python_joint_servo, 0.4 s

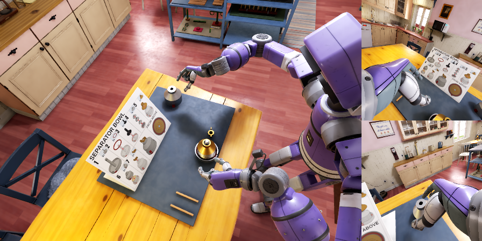R joints 75 68 -53 116 31 -74 127, 577 -324 1110, 65 33 -69, 44 -90 -2, 46, tips 15 5 124, 15 89 126, 7 44 74, -10 40 66. L joints 84 68 -52 135 51 -63 114, 486 140 1181, 34 -70 -63, -90 -45 1, 33, tips 16 -14 125, 15 -80 126, 6 -44 74, -10 -40 66. Torso joints 483. Base. Camera 536 397 1874, 6 -55 -84, -100 2 -8
right.servo_j([1.311, 1.187, -0.920, 2.029, 0.542, -1.293, 2.219])
right.gripper.move(0.046)
right.move_thumb(0.015, 0.005, 0.124)
right.move_index(0.015, 0.089, 0.126)
right.move_middle(0.007, 0.044, 0.074)
right.move_ring(-0.010, 0.040, 0.066)
left.servo_j([1.460, 1.195, -0.914, 2.362, 0.882, -1.102, 1.985])
left.gripper.move(0.033)
left.move_thumb(0.016, -0.014, 0.125)
left.move_index(0.015, -0.080, 0.126)
left.move_middle(0.006, -0.044, 0.074)
left.move_ring(-0.010, -0.040, 0.066)
torso.move(0.483)
base.move(0.000, 0.000, 0.000)

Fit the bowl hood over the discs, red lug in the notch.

right.servo_j([1.295, 1.075, -0.959, 1.836, 0.402, -1.374, 2.302])
right.move_ring(-0.010, 0.040, 0.065)
left.servo_j([1.522, 1.309, -0.830, 2.291, 1.073, -1.090, 1.880])
left.move_index(0.015, -0.079, 0.126)
